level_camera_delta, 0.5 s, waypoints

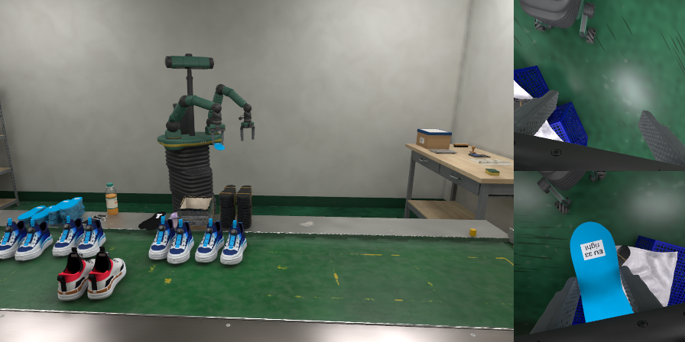R -292 428 2506, 0 100 0, 97 0 23, 56. L -80 456 2916, 0 100 0, 75 0 66, 110. Base. Camera 1560, 0 25 97, 100 0 0

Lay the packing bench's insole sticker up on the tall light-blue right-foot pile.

R500500500500500500497 L500500500 B507346481
